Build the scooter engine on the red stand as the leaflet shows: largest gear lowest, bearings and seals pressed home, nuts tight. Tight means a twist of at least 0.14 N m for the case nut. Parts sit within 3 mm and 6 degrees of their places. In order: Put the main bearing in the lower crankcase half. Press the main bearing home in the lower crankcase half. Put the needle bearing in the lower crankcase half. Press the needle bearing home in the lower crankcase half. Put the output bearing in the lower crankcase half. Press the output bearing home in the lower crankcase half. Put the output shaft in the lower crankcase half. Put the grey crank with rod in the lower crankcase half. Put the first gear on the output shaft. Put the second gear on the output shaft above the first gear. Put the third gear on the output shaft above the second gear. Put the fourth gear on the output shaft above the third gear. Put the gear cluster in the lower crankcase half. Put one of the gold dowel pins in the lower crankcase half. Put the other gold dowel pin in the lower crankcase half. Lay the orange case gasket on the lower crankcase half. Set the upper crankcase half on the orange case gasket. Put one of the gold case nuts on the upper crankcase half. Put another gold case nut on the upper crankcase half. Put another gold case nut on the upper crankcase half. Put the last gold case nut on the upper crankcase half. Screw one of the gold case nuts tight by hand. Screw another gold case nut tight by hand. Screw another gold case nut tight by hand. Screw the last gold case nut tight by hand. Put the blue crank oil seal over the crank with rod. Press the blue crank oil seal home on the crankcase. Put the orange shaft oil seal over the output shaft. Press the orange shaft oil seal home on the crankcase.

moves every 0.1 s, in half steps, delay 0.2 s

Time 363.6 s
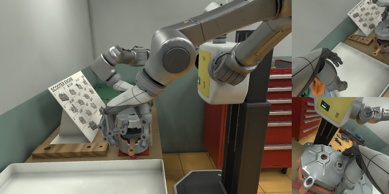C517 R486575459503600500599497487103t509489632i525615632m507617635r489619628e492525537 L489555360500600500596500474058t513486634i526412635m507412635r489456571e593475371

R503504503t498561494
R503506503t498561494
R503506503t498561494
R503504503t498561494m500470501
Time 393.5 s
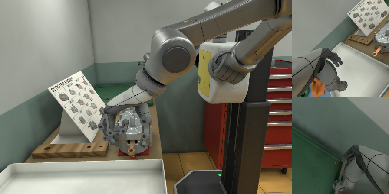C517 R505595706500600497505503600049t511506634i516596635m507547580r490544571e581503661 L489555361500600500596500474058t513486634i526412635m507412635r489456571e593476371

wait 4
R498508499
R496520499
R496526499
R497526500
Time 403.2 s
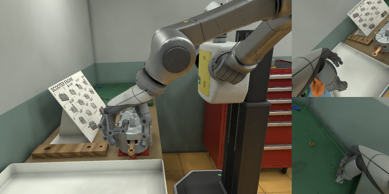C517 R493608705497600499461500592000t518539622i519562624m507547580r490543572e577508662 L489555361500600500596500474058t513486634i526412635m507412635r489456571e593476371

R502500501t501505498i501495498r500500497
Rm500500497r500500497
Rm500500497r500500497
Rm500500497r500500497
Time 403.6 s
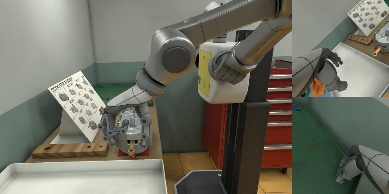C517 R493608705497600499461500592000t518539622i519562624m507547577r490543568e577508662 L489555361500600500596500474058t513486634i526412635m507412635r489456571e593476371

Rm500500497r500500497
R501502498m500500497r500501497
hold
Rm500501498r499501498
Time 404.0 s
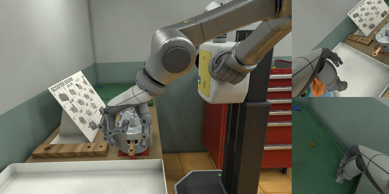C517 R493608705497600499461500592000t518539622i519562624m507547573r490543565e577508662 L489555361500600500596500474058t513486634i526412635m507412635r489456571e593476371

hold
hold
R503492500
R503486500
R501482498
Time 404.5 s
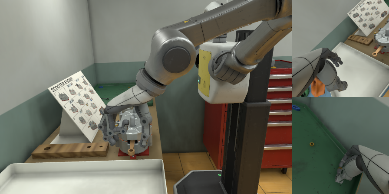C517 R493608705497600499461500592000t518539622i519562624m507548570r489545562e577508662 L489555361500600500596500474058t513486634i526412635m507412635r489456571e593476371

R502482491500498500500
R501478474500494500500
R501474456500490500500
R503466439500484500500
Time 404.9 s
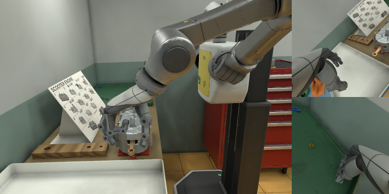C517 R494605705497600499460500592000t518539622i519562624m507548570r489545562e578507662 L489555361500600500596500474058t513486634i526412635m507412635r489456571e593476371

R506458423500480500500
R505452409500478500500
R504450400500476500500
R504450398498474499500
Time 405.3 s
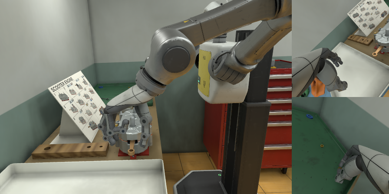C517 R494599693497600499451499587000t518539622i519562624m507548570r489545562e584502661 L489555361500600500596500474058t513486634i526412635m507412635r489456571e593476371

R506448396498472499500
R506448396498472499500
R506446396500474500500
R504448398498474499500
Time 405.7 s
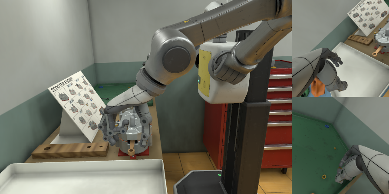C517 R495589672498600500436499577000t518539622i519562624m507548570r489545562e591496659 L489555361500600500596500474058t513486634i526412635m507412635r489456571e593476371

R503450396498474499500
R498452395498474499500e504502501
R494458400498476499500
R494472428498484499500
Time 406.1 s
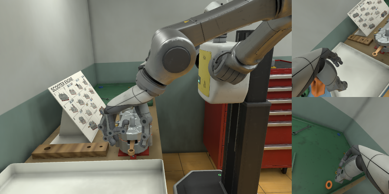C517 R495578650498600500423499564000t518539622i519562624m507548570r489545562e595493657 L489555361500600500596500474058t513486634i526412635m507412635r489456571e593476371

R496488459498490499500
R496494478
R496494480500496500500
R496494480500494500500
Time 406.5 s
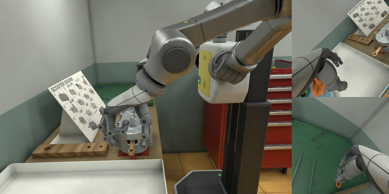C517 R493572634499600499415499553000t518539622i519562624m507548570r489545562e593494658 L489555361500600500596500474058t513486634i526412635m507412635r489456571e592475371

R496492483e488488495
R496492483499496502500e488474489
R497494479500494500500e484470488
R496492478500494500500e482474490
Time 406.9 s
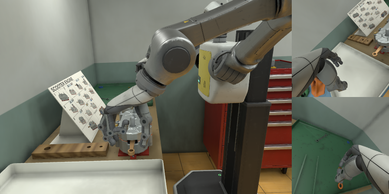C517 R492571631499600500414499551000t518539622i519562624m507548570r489545562e592494658 L489555361500600500596500474058t513486634i526412635m507412635r489456571e593476371

R496494478497494500500e484478488
R486494464499490502500e476496497
R474492438500482500500e458550521
R463492423500478500500e440644551
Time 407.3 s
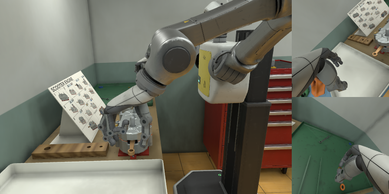C517 R491569626499600499412500547000t518539622i519562624m507548570r489545562e587488655 L489555361500600500596500474058t513486634i526412635m507412635r489456571e593476371

R458492424499478502500e421702551
R455496427499478502500
R450496417500476500500
R444496406500474500500
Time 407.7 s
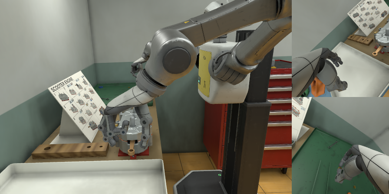C517 R483568610499600499406500533000t518539622i519562624m507548570r489545562e572521663 L489555361500600500596500474058t513486634i526412635m507412635r489456571e592476371

R442498399502474501500
R442498399502474501500
R445498402500474500500
R448498402500472500500
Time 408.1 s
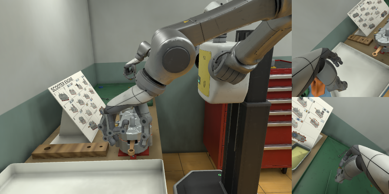C517 R473568594500600499402500518000t518539622i519562624m507548570r489545562e553536659 L489555361500600500596500474058t513486634i526412635m507412635r489456571e593475371

R452498400500472500500
R457498397499472502500
R466498393499472502500
R474500393499470502500
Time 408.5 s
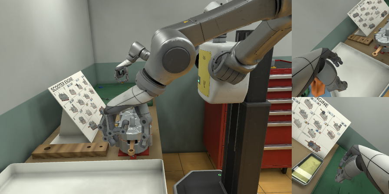C517 R460568570501600500400501495000t518539622i519562624m507548570r489545562e526546643 L489555361500600500596500474058t513486634i526412635m507412635r489456571e593475371

R485498420499478502500
R495498464499490502500
hold
R503500505
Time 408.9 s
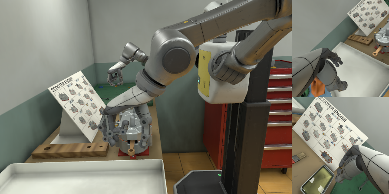C517 R454568550501600501402501478000t518539622i519562624m507548570r489545562e515548632 L489556360500600500596500474058t513486634i526412635m507412635r489456571e593475371

hold
hold
hold
R502500504
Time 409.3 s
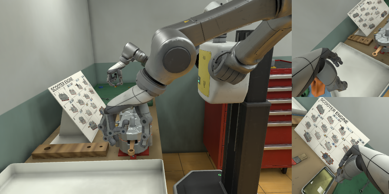C517 R454568550500600500403500478000t518539622i519562624m507548570r489545562e515548632 L489555361500600500596500474058t513486634i526412635m507412635r489456571e593475371

hold
hold
hold
R501498496500498500500
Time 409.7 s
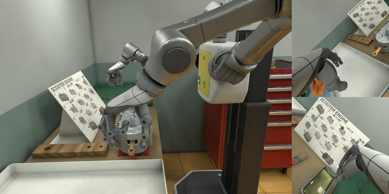C517 R454568551500600500402500478000t518539622i519562624m507548570r489545562e515548633 L489555361500600500596500474058t513486634i526412635m507412635r489456571e593475371

R500498457500486500500
R500498418500474500500
R504500400500466500500
R513498403500462500500
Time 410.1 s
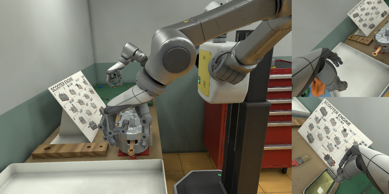C517 R454569542501600500405501469000t518539622i519562624m507548570r489545562e511549627 L489555361500600500596500474058t513486634i526412635m507412635r489456571e593475371

R522498408497462500500
R529498411497462500500
R535498411497460500500
R541498411498460499500
